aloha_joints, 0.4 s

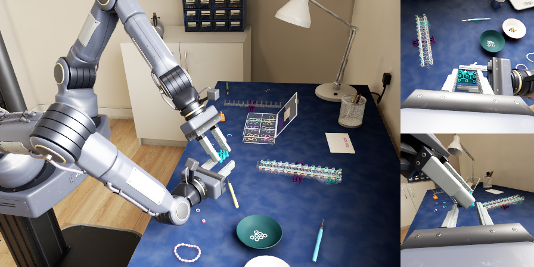R joints 14 68 8 84 89 62 21, 605 -15 93, 39 92 0, 92 -39 0, 40. L joints -29 48 -9 92 134 -14 39, 601 -24 132, 56 -24 -79, -39 -92 0, 41. Torso joints 458. Camera 762 -805 662, -23 83 -50, 97 23 -6
[-0.511, 0.837, -0.149, 1.612, 2.336, -0.244, 0.672, 0.37, 0.251, 1.193, 0.135, 1.461, 1.551, 1.074, 0.374, 0.37, 0.458]

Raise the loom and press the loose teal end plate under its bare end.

[-0.527, 0.872, -0.188, 1.618, 2.321, -0.197, 0.705, 0.28, 0.252, 1.193, 0.135, 1.461, 1.551, 1.074, 0.374, 0.37, 0.458]
